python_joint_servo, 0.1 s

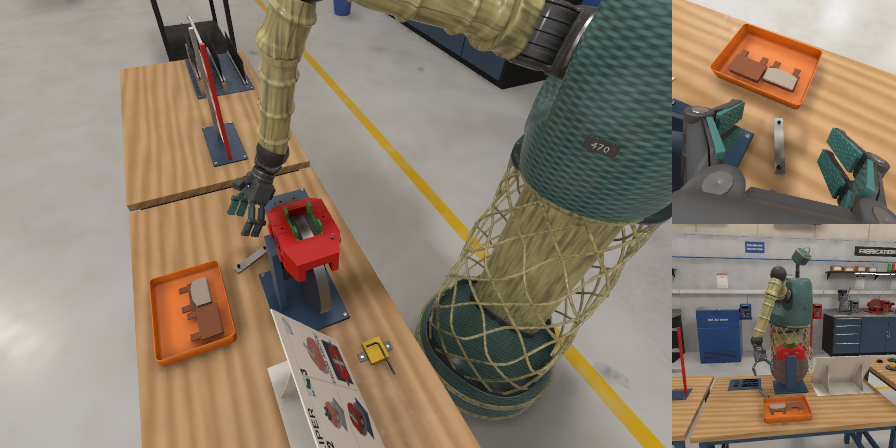R joints 114 27 -31 105 -53 41 -139, 628 -661 169, 57 -5 -82, -25 -96 -12, 101. Torso joints 802. Base. Camera 986 34 944, -51 -47 -72, -68 73 1
arm.servo_j([1.995, 0.468, -0.533, 1.830, -0.933, 0.723, -2.418])
arm.gripper.move(0.101)
torso.move(0.802)
base.move(0.000, 0.000, 0.000)

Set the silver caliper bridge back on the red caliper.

arm.servo_j([1.841, 0.467, -0.511, 1.753, -0.898, 0.876, -2.624])
torso.move(0.803)
